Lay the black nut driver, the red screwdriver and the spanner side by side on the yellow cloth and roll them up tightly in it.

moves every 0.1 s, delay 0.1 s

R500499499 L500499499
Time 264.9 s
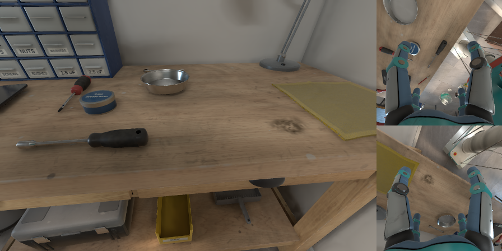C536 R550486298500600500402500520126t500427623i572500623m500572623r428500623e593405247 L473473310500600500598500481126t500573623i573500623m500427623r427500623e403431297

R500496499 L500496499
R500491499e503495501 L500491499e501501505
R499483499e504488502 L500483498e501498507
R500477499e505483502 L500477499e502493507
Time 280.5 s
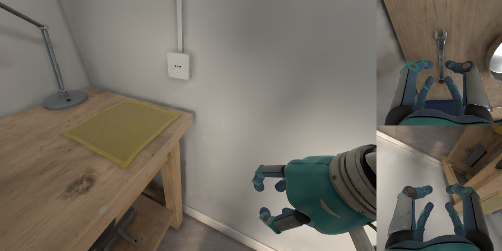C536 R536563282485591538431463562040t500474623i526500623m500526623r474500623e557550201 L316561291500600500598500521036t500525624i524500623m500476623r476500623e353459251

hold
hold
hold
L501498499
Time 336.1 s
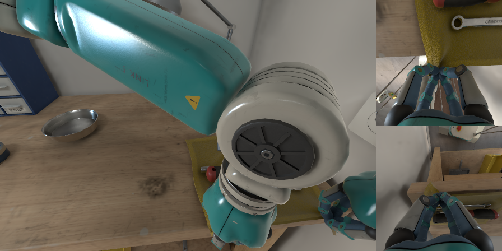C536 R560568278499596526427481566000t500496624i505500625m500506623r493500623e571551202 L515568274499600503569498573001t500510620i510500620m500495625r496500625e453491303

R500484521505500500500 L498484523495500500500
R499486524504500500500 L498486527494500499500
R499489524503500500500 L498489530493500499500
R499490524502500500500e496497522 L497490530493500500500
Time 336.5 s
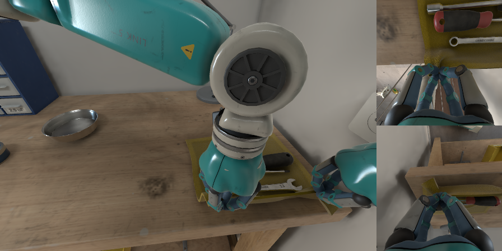C536 R560563288499595532427477565000t500496624i505500625m500506623r493500623e571550211 L514562285500600494569504573001t500510620i510500620m500495625r496500625e447487306

R499492524502500500500e495496523 L497491530493500500500
R499494526500500500500 L497494530493500499500
R499497528 L497497530493500499500
R499500530497500500500 L497500531493500499500
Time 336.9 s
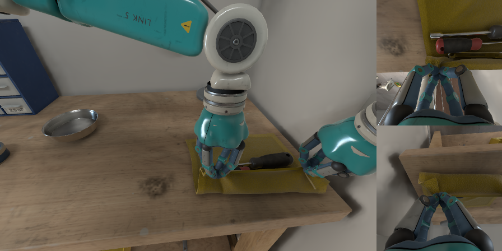C536 R560561300499595532427477565000t500496624i505500625m500506623r493500623e570548222 L513560298500599484569512572001t500510620i510500620m500495625r496500625e444487307

R499502530496500500500 L497502531492500500500
R499504530495500500500 L497504530492500500500
R498506530493500499500 L498507529493500499500
R498510529489500499500 L497510528494500499500
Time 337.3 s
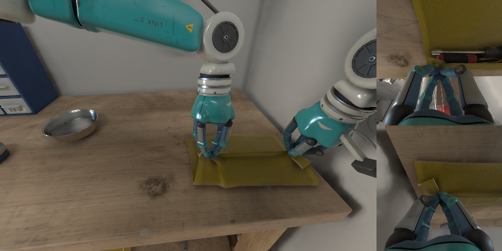C536 R560563313499597524427483567000t500496624i505500625m500506623r493500623e570543236 L513563311501596472569520570001t500510620i510500620m500495625r496500625e446490305

R499513527487500499500 L497512526495500500500
R500511521489500499500 L498511521497500500500
R500507514493500500500 L499508514498500500500
R500503505496500500500 L498504506
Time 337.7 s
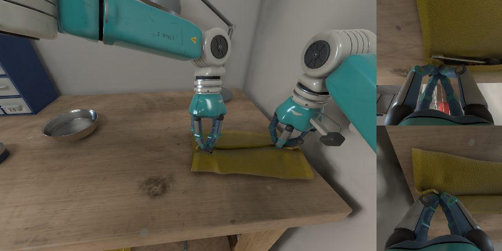C536 R560568322499600508427494568000t500496624i505500625m500506623r493500623e569535249 L512568320501594466569524568001t500509620i510500620m500495625r496500625e454494302

R500501500
hold
hold
Rt500526479i464500466m500468471r532500472 Lt500483487i472500478m500534467r534500467
Rt500511490i481500483m500483486r517500487 Lt500492495i485500491m500518484r517500484
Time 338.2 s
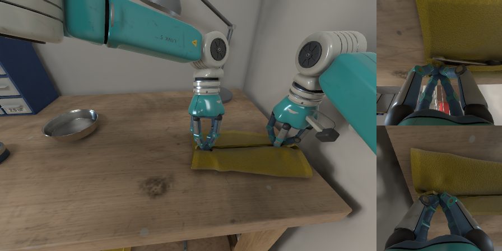C536 R560568322500600507427495568000t500496624i505500625m500506623r493500623e569534250 L512568321501594466569524568001t500510620i510500620m500495625r496500625e454494302

Rt500492498i505500495m500504498r497500498 Lt500504501i502500500m500495496r495500496
Rt500486499i514500498m500512500r489500500 Lt500509503i509500503m500486499r487500499
Rt500485500i515500499m500513501r489500501 Lt500510503i511500503m500485500r485500500
Rt500487501i510500501m500510502 Lt500508502m500489501r489500501
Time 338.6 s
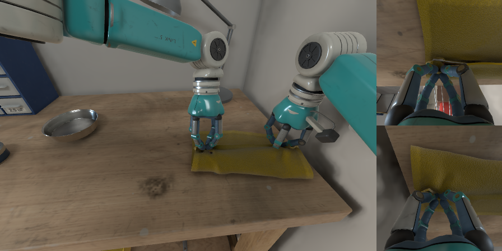C536 R560569322500600506427495569018t500484622i514500622m500515622r485500622e569534250 L512568321500594466569524569019t500517623i516500622m500485622r486500622e454494301

Rt500492501i506500501m500504501r496500501 Lt500502501i503500501m500496501r495500501
Rt500495501i502500501
R500498501t500505498i492500497m500490496r510500496 L501497501t500498499i498500499m500501499r501500499
R499495504500500499500t500517493i479500489m500477488r523500488 L500495504t500493497i490500496m500509496r509500496
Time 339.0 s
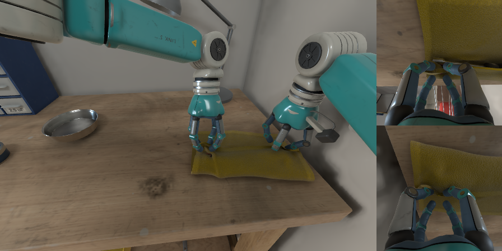C536 R560568322500600506427495569026t500478622i517500622m500518623r483500622e569534250 L512568321500594466569524569025t500519623i519500623m500481623r481500623e454494301

R499492509500500498500t500514494i482500490m500482490r518500490 L499492509501500500500t500495498i492500497m500507497r507500497
R498490515500500497500t500501500i499500499m500499499r500500499 L498489515503499500500t500502500i501500500m500499500r499500500
R498489519501500498500t500486504i516500505m500515504r484500505 L498488521508500500500t500510501i511500502m500489502r489500502
R498491521503500499500t500484505i520500506m500519505r480500506 L498490526516500501500t500511502i514500503m500487503r487500503
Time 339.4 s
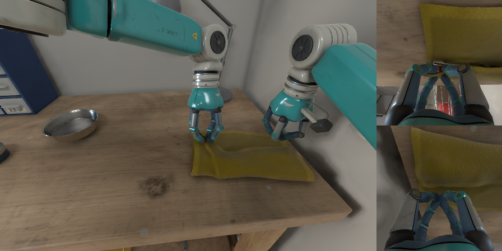C536 R559566327503600506427498569008t500488619i508500618m500509618r492500618e569531254 L512565326501595469568522570019t500517622i515500621m500485621r485500621e456492302

R498493521504500500500 L497493527522500502500
R497494521504500500500 L497493528524500502500i505500501m500495501
R497494519504500500500 L497494524521500501500i502500500
R498495514503500501500 L498495518515500501500t500501500
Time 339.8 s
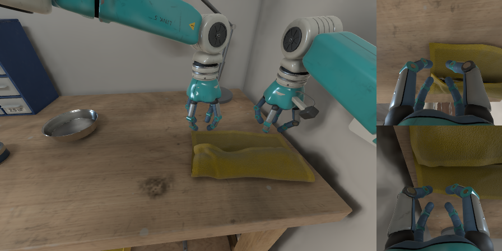C536 R559563338503599512427494568039t500474623i526500623m500526623r474500623e568524261 L511562340499600503568498573039t500526623i526500624m500474623r474500623e451485305

R500497508502500501500 L499497510509500501500
L500498504504500500500
R500498500
hold
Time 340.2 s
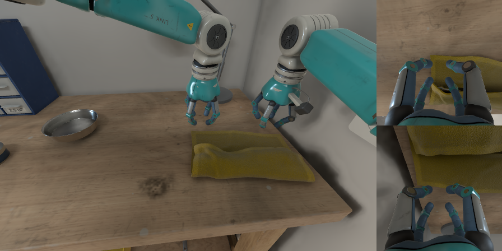C536 R559563340502599514427492568040t500473623i526500623m500526623r474500623e568522263 L511562343499599511568493573040t500527623i526500623m500473623r473500623e451484305

hold
hold
hold
L499498498
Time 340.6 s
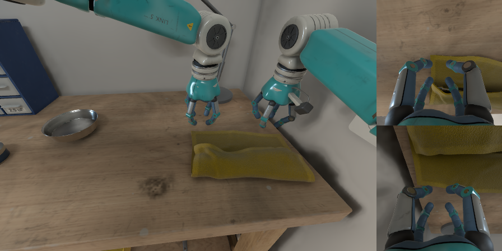C536 R559563340503599514427492568040t500473623i526500623m500526623r474500623e568522263 L511562343499599511568493573040t500527623i526500623m500473623r473500623e451484305

hold
hold
hold
R500502500 L500502500
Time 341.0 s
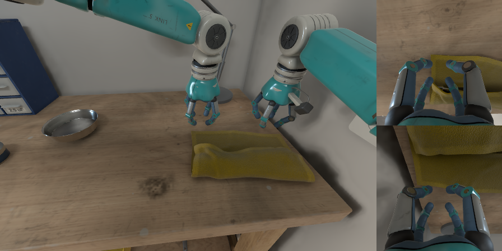C536 R559563340503599514427492568040t500473623i526500623m500526623r474500623e568522263 L511562343499599511568493573040t500527623i526500623m500473623r473500623e450484305

R501508503 L499509503500500499500
R502516507499500501500 L496517506500500498500
R503524510 L494524509499500497500
R503526509498500501500 L495526509499500497500
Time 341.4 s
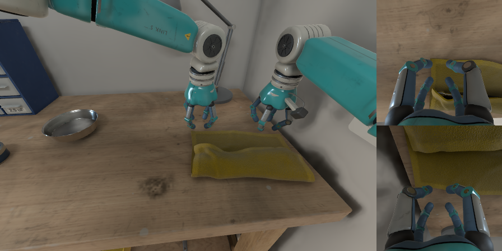C536 R560570343502599512427493568040t500473623i526500623m500526623r474500623e567520265 L510569346502600510568492573040t500527623i526500623m500473623r473500623e452489304

R501523505 L497524505499501497500
R500517502499500502500 L499518501
R500513500 L499512500500500499500
R500510499 L499509500500500499500
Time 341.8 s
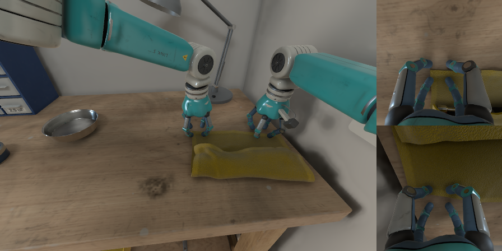C536 R560577346500599511427492568039t500474623i526500622m500526623r474500623e567516269 L509577348505600509568490572039t500527623i526500623m500475622r474500623e455495302

R500507499 L500506500
R501505499t500499501 L500504500
R501504499 L500503500m500497502
R500503498t500503501i497500501m500496500r505500500 L500502500t500494500i495500500m500501502r504500501
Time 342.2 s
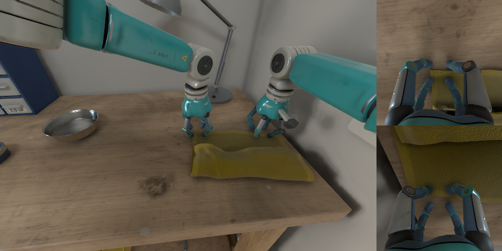C536 R560577345500599510427493568039t500474622i526500622m500526623r474500623e567516268 L509577347506600508568490572038t500527623i526500623m500475622r474500623e454495302

R499503498 L501502500m500502502
R498503499t500504501i496500501r505500500 L501502500t500494500i494500500r505500500
R498503499t500504500i496500500m500496500r505500500 L501502500t500494500i494500500m500503501r506500500
R498502499t500505500i496500500m500496500r505500500 L502502500t500494500i494500500m500504501r506500500
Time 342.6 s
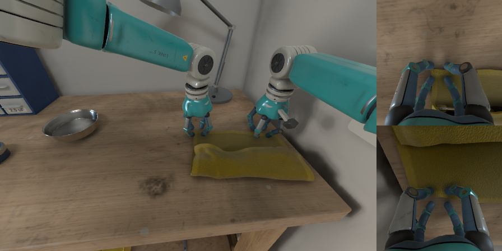C536 R559576345500599510428493569030t500479623i522500623m500522623r479500623e566516268 L510577347506600508568490572028t500519623i520500623m500479622r478500623e455495301

R498502499t500505500i496500500m500496500r505500500 L502501500t500494500i494500500r505500500
Ri496500501m500496501r505500500 L501501500t500494500i494500500m500504501r506500500
R498501500t500504501i496500501m500496501r505500500 L501501501t500494500i494500500m500504501r506500500
R498501500t500504500i496500500m500495500r505500500 L502501501t500494500i494500500m500504501r506500500
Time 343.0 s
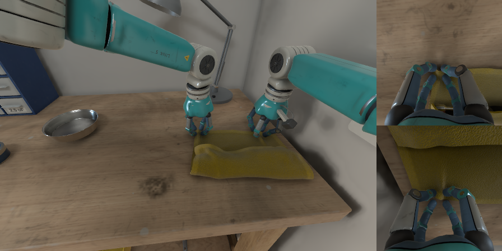C536 R559576345500599510428493569021t500484623i517500623m500518624r485500623e566517268 L510576347506600508568490572015t500512624i514500624m500484623r484500624e456495301

R498502500t500505500i495500500m500494500r506500500 Lt500494499i493500499m500505500r506500499
R498502499t500505500i495500500m500494500r506500500 L501501500t500494499i493500499m500505500r506500499
R498501499t500504500m500494499r506500499 L501502500t500494499i493500499m500505500r506500499
Rt500505500i495500500m500493499r506500499 L502501500t500493499i492500499m500505500r506500500
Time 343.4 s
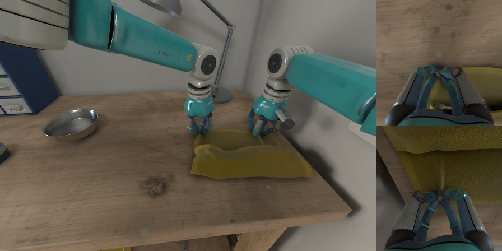C536 R558577345500599511428492569009t500490623i513500623m500512624r490500624e566517268 L511576347506599508568490572007t500508625i510500625m500488623r488500624e457495300

R498502500t500505500i495500500m500493499r506500499 L502501500t500493496i489500495m500507497r508500496
Rt500501499i494500499r507500500 L502502500t500481488i473500482m500523486r524500485
R499502499i499500499m500492499r508500501 L501502499t500472479i462500467m500534472r535500471
Rm500490501 Lt500469476i460500462m500537468r538500466
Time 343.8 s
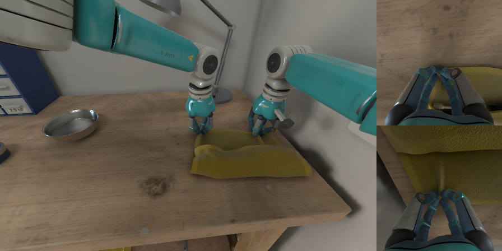C536 R557576345500599511428492568008t500489624i512500624m500510625r492500626e565517268 L512576347506599508568490572004t500507624i509500625m500490623r491500623e458495300

R500502499m500489500r503500497 Lr537500467
Rt500511494i484500491m500480486r520500487 Lm500535469
R500502498499500500500t500521487i471500480m500468471r534500474 Lt500471477
R501501498t500526480i463500468m500463457r541500461 Lr536500468
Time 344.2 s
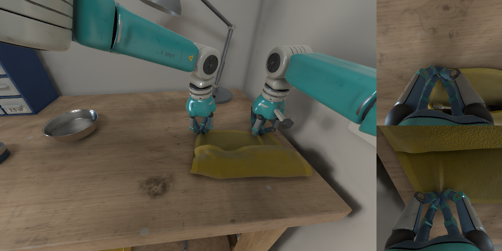C536 R557576345499599511427492568000t500494622i511500623m500506626r496500625e565517268 L512576347506599509568490572002t500505624i507500624m500491622r491500623e458495300

Rt500523482i464500469m500463461r539500462
Rm500464463
Rm500464464
hold
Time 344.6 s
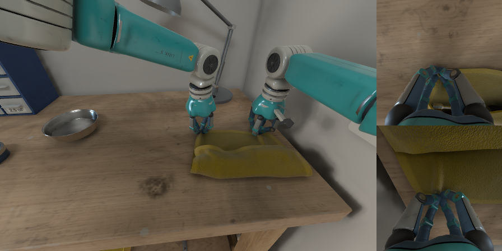C536 R557576345499599510427492568000t500495621i510500623m500505624r496500625e565516268 L512576347506599509568490572002t500505624i507500624m500491622r491500623e458495300

R502496496500500499500 L500497497501500501500
R502488492501500498500 L499489492502499503500
R503480489502500498500 L499481489503499504500i462500464
R503477486503500498500 L499477488504499504500
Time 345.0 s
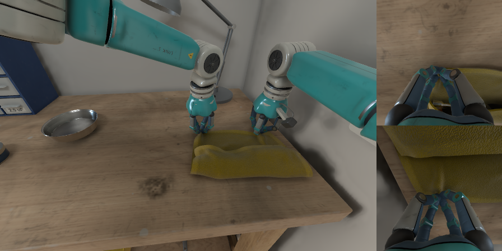C536 R557572342501599512427493568000t500495621i510500623m500505624r496500625e566521264 L512573345502599511568490573001t500505624i507500624m500491622r491500623e454491302

R502482488502500498500 L498482490503500503500
R501491494 L498490495501500502500
hold
hold
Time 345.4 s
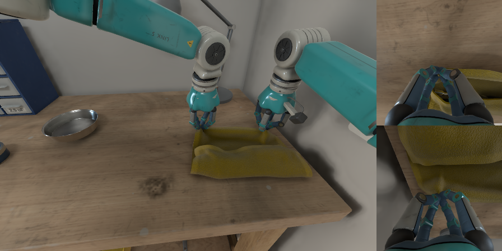C536 R558568340503599513427493568000t500495621i510500623m500505624r496500625e567524261 L511568343500599514568490572001t500505624i507500624m500491623r491500623e452488304

R501498499
R501497498501500500500 L500498497
R501495493502500500500 L500496493501500500500
R501493487503500500500 L500492488
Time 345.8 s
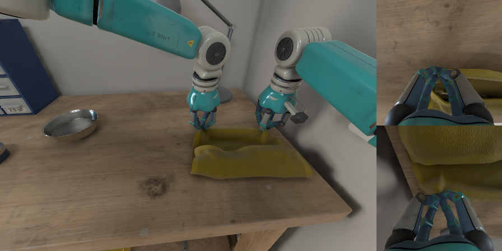C536 R558568339503599514427492568000t500495621i510500623m500505624r496500625e567524261 L511568342500599514568490572001t500505624i507500624m500491623r491500623e452488304

R502488479505500500500 L501487479502500500500
R502485473507500500500 L501485473502500501500
R502487471507500500500 L501487469502500501500
R502490472506500500500 L502491468
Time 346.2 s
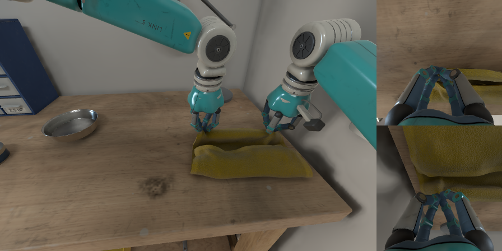C536 R558562329503597524427486567000t500495621i510500623m500505624r496500625e569534250 L512563331499599517568488572001t500505624i507500624m500491623r491500623e447482307

R502495475504500500500 L501496467
R502498477504500500500 L501498466
R502499478504500500500 L502499466500500500500
R502500478504500500500 L502500466
